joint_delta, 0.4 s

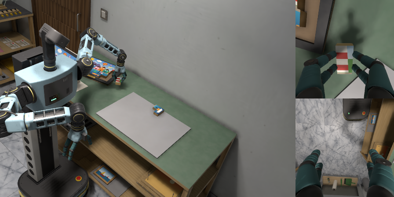R joints 113 48 -97 101 -73 96 144, 461 -191 291, 0 0 -100, 0 100 0, 112, tips 19 -66 131, 19 66 131, -19 66 131, -19 -66 131. L joints 62 138 -107 94 -67 54 -26, 30 661 80, 1 -1 -100, 87 49 0, 34, tips 19 25 131, 19 -26 131, -19 -26 131, -19 25 131. Torso joints 703. Base. Camera 1129 -823 1301, -39 71 -59, 81 57 15

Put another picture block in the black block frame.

R500500500500499500500500 L647459402174550593082485t500492498i500515496m500514496r500486496 B500500500
